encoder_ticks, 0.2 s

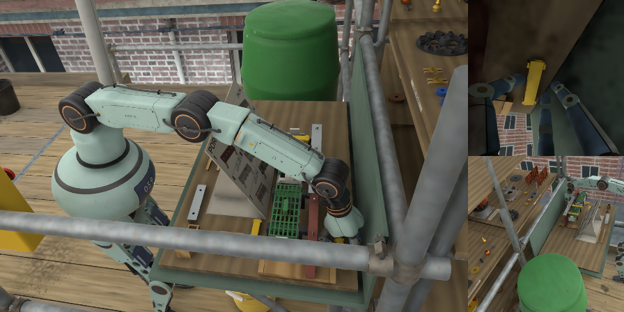R joints 14 73 36 4 50 -12, 740 -184 49, 27 -4 -96, 96 -6 28, 38, tips 0 -47 145, 13 12 155, -15 8 155. Torso joints 310. Base. Camera 620 -771 879, -21 73 -65, 98 18 -11
2210,2879,2463,2090,2612,1906,38,0,-47,145,13,12,155,-15,8,155,310,0,0,2048

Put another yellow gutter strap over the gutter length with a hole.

2209,2888,2453,2088,2614,1906,38,0,-47,145,13,12,155,-15,8,155,310,0,0,2048
